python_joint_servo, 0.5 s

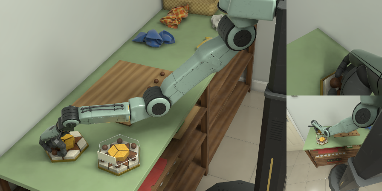R joints -35 45 51 -24 -68 43, 745 388 808, 0 0 -100, 100 -7 0, 19, tips 22 30 128, 23 82 130, 8 52 87, -13 49 77. Torso joints 582. Base. Camera -228 1336 1996, 39 -72 -58, -90 -42 -8
arm.servo_j([-0.608, 0.793, 0.884, -0.422, -1.179, 0.742])
arm.gripper.move(0.019)
arm.move_thumb(0.022, 0.030, 0.128)
arm.move_index(0.023, 0.082, 0.130)
arm.move_middle(0.008, 0.052, 0.087)
arm.move_ring(-0.013, 0.049, 0.077)
torso.move(0.582)
base.move(0.000, 0.000, 0.000)

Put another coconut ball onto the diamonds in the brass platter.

arm.servo_j([-0.602, 0.776, 0.999, -0.404, -1.266, 0.694])
arm.move_thumb(0.022, 0.029, 0.128)
arm.move_index(0.023, 0.083, 0.130)
arm.move_middle(0.008, 0.052, 0.089)
arm.move_ring(-0.013, 0.049, 0.080)
